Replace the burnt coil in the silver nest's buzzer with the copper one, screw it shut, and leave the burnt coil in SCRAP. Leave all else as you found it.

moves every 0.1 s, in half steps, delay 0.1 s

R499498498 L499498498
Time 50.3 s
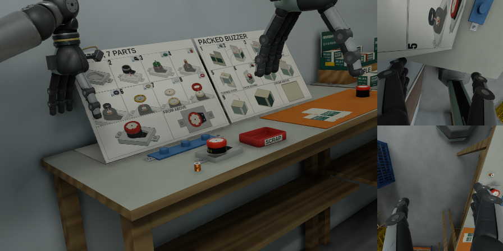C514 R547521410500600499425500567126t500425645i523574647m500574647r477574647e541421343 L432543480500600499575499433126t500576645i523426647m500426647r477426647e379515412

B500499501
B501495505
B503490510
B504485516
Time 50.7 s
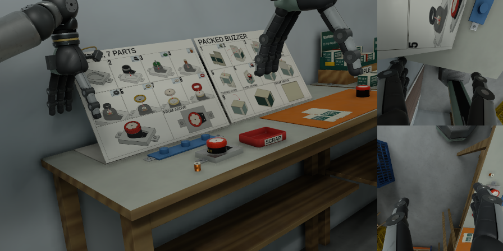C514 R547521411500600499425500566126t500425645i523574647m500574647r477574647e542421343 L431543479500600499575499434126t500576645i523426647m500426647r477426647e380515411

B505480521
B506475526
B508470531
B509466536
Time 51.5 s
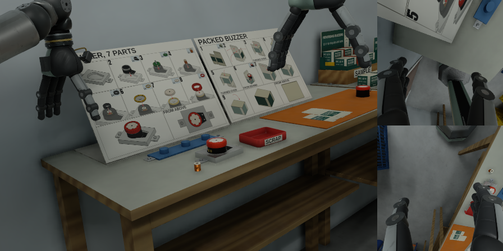C514 R556521427500600499413500550126t500425645i523574647m500574647r477574647e563421358 L430543472501600499587499450126t500576645i523426647m500426647r477426647e391515396

L500498497 B516447555
B516444558
B518441563
B519438567
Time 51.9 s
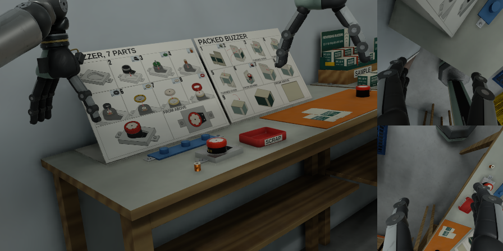C514 R562521443500600499406500534126t500425645i523574647m500574647r477574647e580421375 L430543465501600499594499466126t500576645i523426647m500426647r477426647e404515384

B520436568
B520434570
B521433571
B521431574
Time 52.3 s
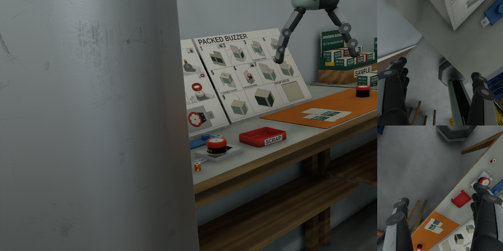C514 R565521462500600499401500514126t500425645i523574647m500574647r477574647e596421400 L431543457501600500599499486126t500576645i523426647m500426647r477426647e422515373

B522429576
R502500499 B522431574
B523428576
B522430575
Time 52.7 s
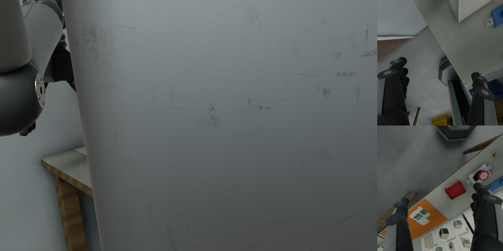C514 R564521484500600499400500491126t500425645i523574647m500574647r477574647e608421431 L434543448501600500600499509126t500576645i523426647m500426647r477426647e445515365

B523428577
B523428577
B521432573
B521433571
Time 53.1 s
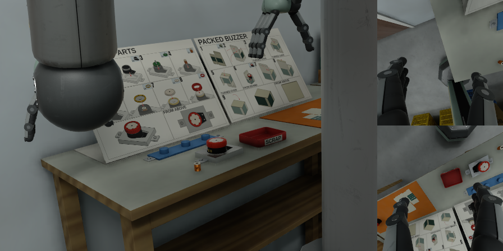C514 R557521506500600499405500469126t500425645i523574647m500574647r477574647e612421463 L440543441501600500595499531126t500576645i523426647m500426647r477426647e469515362

B521432572
B520435569
B519437567
B519439565
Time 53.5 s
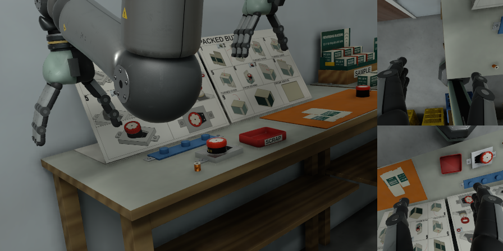C514 R547521523501600499414500449126t500425645i523574647m500574647r477574647e610421494 L446543435501600500586499551126t500576645i523426647m500426647r477426647e491515364

B517444560
B516446557
B515449554
B514452552
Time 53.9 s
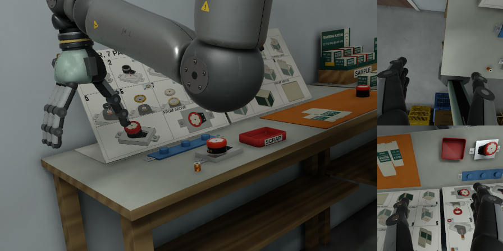C514 R535521537501600499424500435126t500425645i523574647m500574647r477574647e602421520 L452543432501600500576499565126t500576645i523426647m500426647r477426647e510515370

B512456547
B511460542
B510465536
B509468534
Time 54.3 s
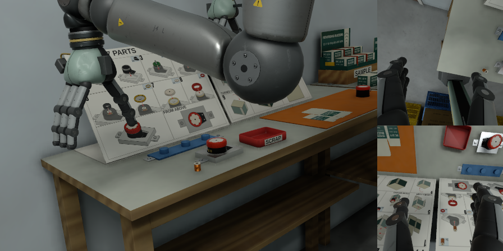C514 R525521545501600499434500425126t500425645i523574647m500574647r477574647e593421538 L457543430501600500566500575126t500576645i523426647m500426647r477426647e523515377

B507473529
B506478523
B504483518
B503488513
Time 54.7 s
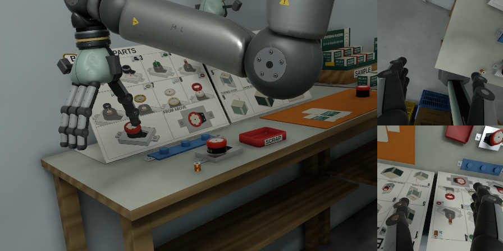C514 R518521549501600500441500420126t500425645i523574647m500574647r477574647e586421549 L460543429501600500560499580126t500576645i523426647m500426647r477426647e531515382

B502492508
hold
hold
hold
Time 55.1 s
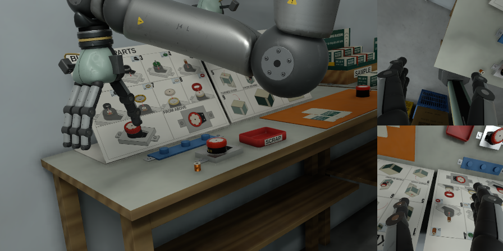C514 R517521551501600500442500418126t500425645i523574647m500574647r477574647e584421552 L460543429501600500558499582126t500576645i523426647m500426647r477426647e534515384

hold
Li500498499r500498499
Li500490495r500490495
Li500486493r500486493
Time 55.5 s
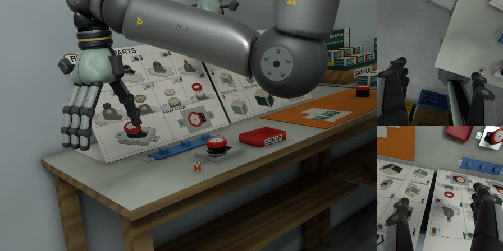C514 R517521550501600500442500418126t500425645i523574647m500574647r477574647e584421552 L460543428501600500558499582126t500576645i523425646m500426647r477425646e533515384

Li500480489r500480489
Li500485491r500485491
Li500487491r500487491
Li500491492r500491492
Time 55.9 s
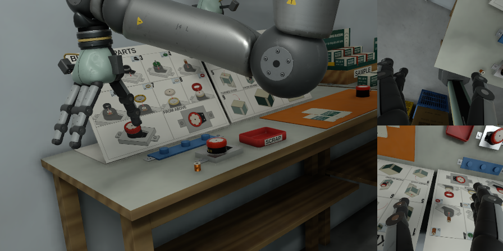C514 R517521550501600500442500418126t500425645i523574647m500574647r477574647e584421552 L460543428501600500558499582126t500576645i523405636m500426647r477405636e533515384

hold
hold
R500500490500504500500t500503500i500496500m500496500r500496500 Lt500496500m500504500
R500504477500512500500t500507500i500493500m500493500r500493500 Lt500493500m500508500
